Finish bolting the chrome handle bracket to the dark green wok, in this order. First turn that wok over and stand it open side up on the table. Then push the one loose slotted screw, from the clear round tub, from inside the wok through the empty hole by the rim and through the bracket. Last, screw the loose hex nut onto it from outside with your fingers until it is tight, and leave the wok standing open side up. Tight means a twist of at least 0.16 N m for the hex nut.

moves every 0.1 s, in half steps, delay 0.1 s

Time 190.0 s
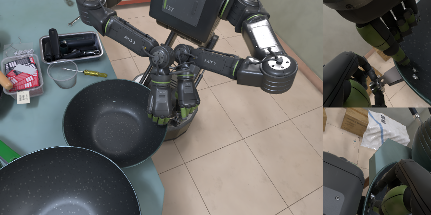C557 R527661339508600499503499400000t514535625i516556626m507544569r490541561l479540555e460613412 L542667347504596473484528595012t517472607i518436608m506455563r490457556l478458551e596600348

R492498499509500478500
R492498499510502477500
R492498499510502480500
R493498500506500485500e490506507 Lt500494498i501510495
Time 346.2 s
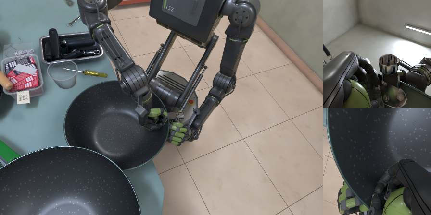C557 R530667339587549499452584477001t517534606i519555608m506544567r490541560l479541554e461614411 L528668337410457504471566569000t515463606i520443608m507455574r491459566l479461560e603682407

Lt499495499
Lt498500500i501501500
Lt498502500i502498500
Lt498503500i503496500
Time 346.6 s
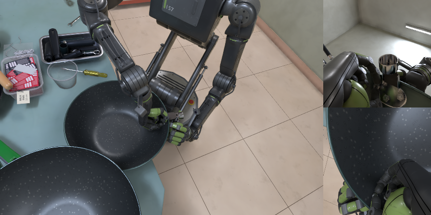C557 R530667339587549499452585477001t517534606i519555608m506544567r490541560l479541554e461614411 L528668337410457504471566569000t512463606i523444609m507455574r491459566l479461560e603682407

Li501496499
Lt502502500i498497500
Lt505502500i495498500
Lt507502500i494498500
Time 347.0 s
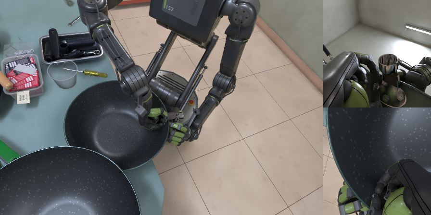C557 R530667339587549499452585477001t518534606i519555608m506544567r490541560l479541554e461614411 L528668337410457504471566569004t512466606i523439608m507455574r491459566l479461560e603682407

Li496500500
Lt503498499i498503499
Lt501495499i500506499
Lt500493499i501507499
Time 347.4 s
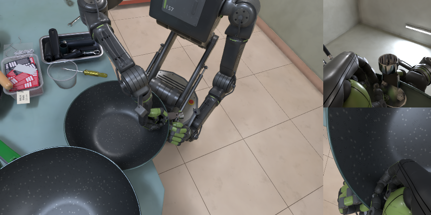C557 R530667339587549499452585477001t518534606i519555608m506544567r490541560l479541554e461614411 L528668337410457504471566569004t518466606i518440608m507455574r491459566l479461560e603682407

Lt499495499i501506499
hold
hold
hold
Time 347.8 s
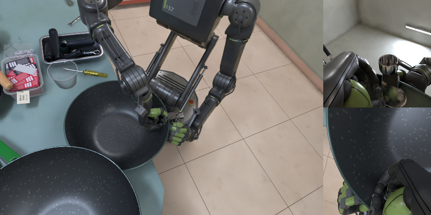C557 R530667339587549499452584477001t518534606i519555608m506544567r490541560l479541554e461614411 L528668337410457504471566569000t517464606i518442609m507455574r491459566l479461560e603682407

hold
Lt499496499
hold
Li501505498
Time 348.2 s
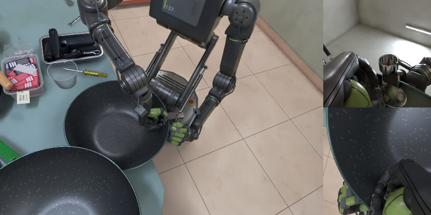C557 R530667339587549499452585477001t518534606i519555608m506544567r490541560l479541554e461614411 L528668337410457504471566569000t516463606i519443608m507455574r491459566l479461560e603682407

hold
Lt501498498i501503498
Lt501501499i501499499
Lt501503499i501495499
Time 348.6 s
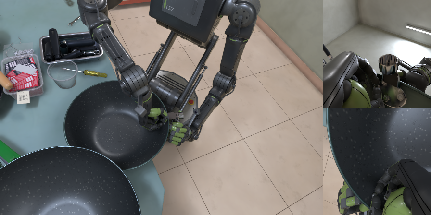C557 R530667339587549499452585477001t518534606i519555608m506544567r490541560l478541554e461614411 L528668337410457504471566569000t516464606i519443608m507455574r491459566l479461560e603682407

Lt500503500
Lt500502500i500497500
Lt501501500
Li499500500
R500498503 Lt499500500i500500499
Lt500501500i500499500
